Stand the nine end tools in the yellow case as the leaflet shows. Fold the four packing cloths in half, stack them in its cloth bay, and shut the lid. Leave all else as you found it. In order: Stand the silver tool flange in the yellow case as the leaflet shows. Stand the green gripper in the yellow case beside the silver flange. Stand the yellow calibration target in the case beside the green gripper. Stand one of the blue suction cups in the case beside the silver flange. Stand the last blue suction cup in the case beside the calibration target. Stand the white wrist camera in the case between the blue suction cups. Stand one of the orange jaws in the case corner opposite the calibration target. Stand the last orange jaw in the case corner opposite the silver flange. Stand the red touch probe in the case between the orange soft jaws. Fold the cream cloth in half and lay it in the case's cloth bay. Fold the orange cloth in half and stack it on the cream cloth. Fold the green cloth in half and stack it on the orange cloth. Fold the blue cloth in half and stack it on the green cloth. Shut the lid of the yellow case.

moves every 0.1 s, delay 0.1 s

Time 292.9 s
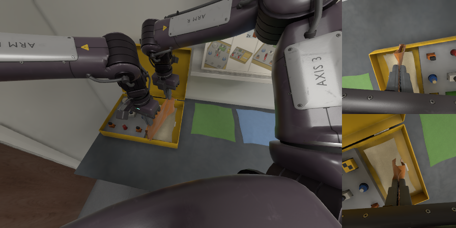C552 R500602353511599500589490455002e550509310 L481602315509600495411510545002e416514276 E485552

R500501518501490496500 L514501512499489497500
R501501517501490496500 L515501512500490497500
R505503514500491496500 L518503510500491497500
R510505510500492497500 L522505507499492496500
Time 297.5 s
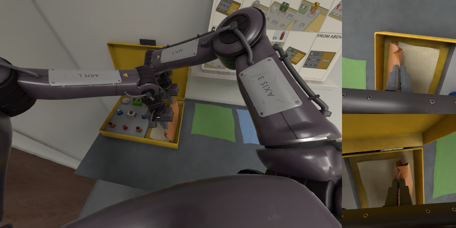C552 R503626366522597505596479481002e539526317 L496626324520598497404521517002e423533287 E485552

R490510500e488519503 L489510501
R491510500 L490509501
R490509501 L490509501
R490510500 L490509500
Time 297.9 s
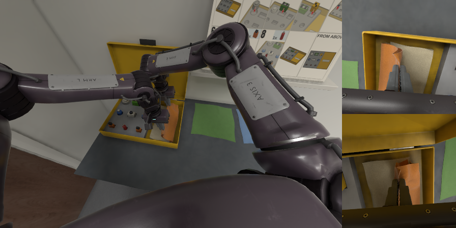C552 R499631367522597505596479481002e535532318 L491631325520598497404521517002e420535287 E485552

R490509501 L490510500
R491509501 L489510501
R490509500 L489510501
R490510500 L490509501e496503499
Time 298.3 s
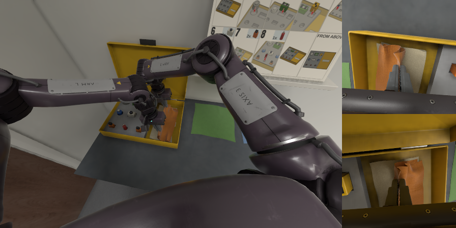C552 R495635368522597505596479481002e529537317 L487635326520598497404521517002e418537286 E485552

R490509501 L490509501e497501499
R490509501 L490509501
R490509500e483523494 L490509501
R491509500 L489509501
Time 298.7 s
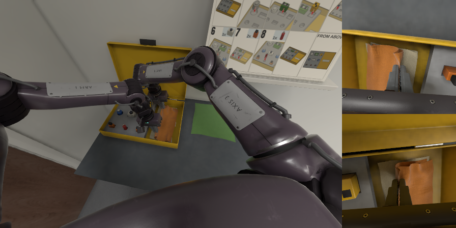C552 R489640369522597505596479481002e523543315 L482640327521598497404521517002e416538286 E485552

R492509500 L490509501
R493508500 L492508500
R494506499 L493506500
R496503499 L495504500
